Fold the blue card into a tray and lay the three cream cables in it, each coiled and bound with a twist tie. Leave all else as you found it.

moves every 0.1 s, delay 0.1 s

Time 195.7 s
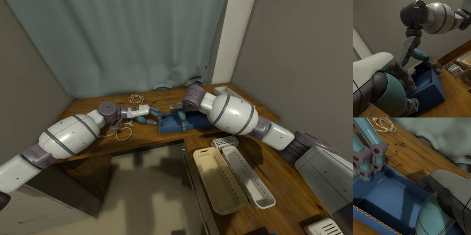C539 R507621387501600497478503598119t521495653i530636647m506635652e613591312 L470617380558579519424561477013t522455652i529422655m505420654e363593271 E491540

L501499501500500499500t500499500i500505499
L499498500500500498500t500498499
L498498500501500496500t500496499i500505498m500502499
L497499500501500495500t500496499m500502499
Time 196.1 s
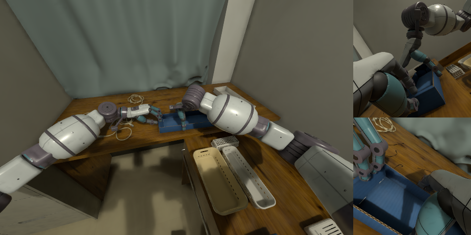C539 R507621387501600497479503598119t521495653i530636647m506635652e613591312 L470616380560578519426563477008t522453651i529426654m506423654e363593270 E491540

L498501500501500496500t500496499i500503499m500502499
L499502501501500498500t500500501i500501500m500501500
L501506501t500500501
Rt502527502i499487504m500478503 L502508501t500499500i500501500m500501500
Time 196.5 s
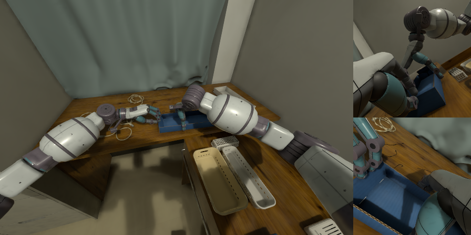C539 R507621387501600497479503598119t522495653i530637647m506635652e613591312 L470616380564574520429567478003t522450651i529429653m506424653e364597268 E491540

L501508501t500502501i500499501m500500501
L501508501t500502500e501500500
L502508501e500499501
Lt500501500m500501500
